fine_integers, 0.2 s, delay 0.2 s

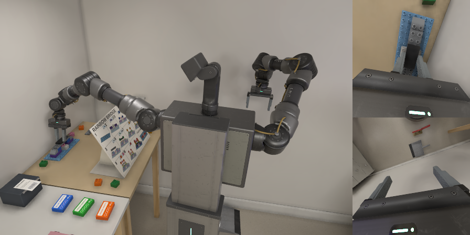R 563 -205 248, 0 0 -100, 0 100 0, 110. L 131 864 70, -21 -3 -98, -15 99 0, 31. Base. Camera -839 -133 833, 85 26 -45, 30 -95 1
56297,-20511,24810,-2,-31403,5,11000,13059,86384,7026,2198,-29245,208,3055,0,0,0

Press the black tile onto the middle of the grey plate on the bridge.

56293,-20509,24814,-7,-31404,0,11000,12917,86290,6049,2203,-29246,198,0,4,-2,0
